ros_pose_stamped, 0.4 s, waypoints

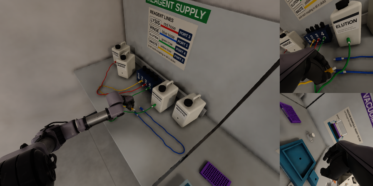R 419 -380 1014, 25 -37 -89, 96 20 18, 23, tips 15 28 124, 22 66 126, 5 66 125, -11 40 66, -27 37 59. L 459 517 912, 7 -14 -99, -83 -55 2, 8, tips 15 -36 124, 22 -59 125, 5 -59 125, -12 -42 56, -28 -39 51. Base. Head 54 48. Camera 206 64 1639, 39 54 -74, 81 -59 0
right_pose: {position: {x: 0.4186, y: -0.3803, z: 1.0141}, orientation: {x: 0.631, y: 0.741, z: -0.065, w: 0.221}}
right_gripper: {position: 0.0228}
right_thumb: {thumb_x: 0.0147, thumb_y: 0.0281, thumb_z: 0.1242}
right_index: {index_x: 0.0222, index_y: 0.0661, index_z: 0.1257}
right_middle: {middle_x: 0.0050, middle_y: 0.0659, middle_z: 0.1251}
right_ring: {ring_x: -0.0113, ring_y: 0.0401, ring_z: 0.0662}
right_little: {little_x: -0.0270, little_y: 0.0372, little_z: 0.0591}
left_pose: {position: {x: 0.4591, y: 0.5169, z: 0.9124}, orientation: {x: 0.879, y: -0.471, z: 0.066, w: 0.045}}
left_gripper: {position: 0.0081}
left_thumb: {thumb_x: 0.0146, thumb_y: -0.0361, thumb_z: 0.1239}
left_index: {index_x: 0.0215, index_y: -0.0594, index_z: 0.1251}
left_middle: {middle_x: 0.0050, middle_y: -0.0591, middle_z: 0.1253}
left_ring: {ring_x: -0.0117, ring_y: -0.0420, ring_z: 0.0564}
left_little: {little_x: -0.0276, little_y: -0.0393, little_z: 0.0509}
base: {forward: 0.0000, left: 0.0000, turn_left: 0.000}
head: {pan: 0.942, tilt: 0.838}

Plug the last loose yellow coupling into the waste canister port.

right_pose: {position: {x: 0.4191, y: -0.3805, z: 1.0143}, orientation: {x: 0.631, y: 0.741, z: -0.064, w: 0.221}}
right_gripper: {position: 0.0230}
right_thumb: {thumb_x: 0.0146, thumb_y: 0.0282, thumb_z: 0.1242}
right_index: {index_x: 0.0219, index_y: 0.0659, index_z: 0.1257}
right_middle: {middle_x: 0.0050, middle_y: 0.0663, middle_z: 0.1252}
right_ring: {ring_x: -0.0113, ring_y: 0.0401, ring_z: 0.0663}
right_little: {little_x: -0.0272, little_y: 0.0372, little_z: 0.0592}
left_pose: {position: {x: 0.5029, y: 0.3938, z: 0.9184}, orientation: {x: 0.957, y: -0.274, z: 0.067, w: 0.071}}
left_gripper: {position: 0.0000}
left_thumb: {thumb_x: 0.0200, thumb_y: -0.0718, thumb_z: 0.1049}
left_index: {index_x: 0.0195, index_y: -0.0404, index_z: 0.1166}
left_middle: {middle_x: 0.0050, middle_y: -0.0410, middle_z: 0.1155}
left_ring: {ring_x: -0.0115, ring_y: -0.0412, ring_z: 0.0569}
left_little: {little_x: -0.0273, little_y: -0.0394, little_z: 0.0508}
base: {forward: 0.0000, left: 0.0001, turn_left: 0.000}
head: {pan: 0.941, tilt: 0.838}
